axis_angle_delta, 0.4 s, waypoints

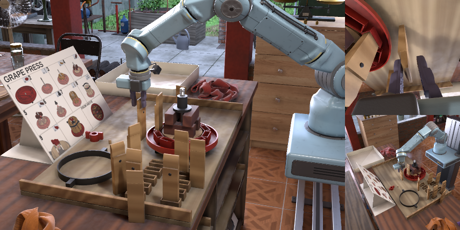R 652 101 141, -1 -10 -99, 100 -4 0, 23. Base. Camera 167 1302 621, 28 -88 -37, -95 -30 0

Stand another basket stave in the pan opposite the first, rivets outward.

position: 0.1 -0.1 0.0; gripper: 0.0
base: 0.0 0.0 0.0
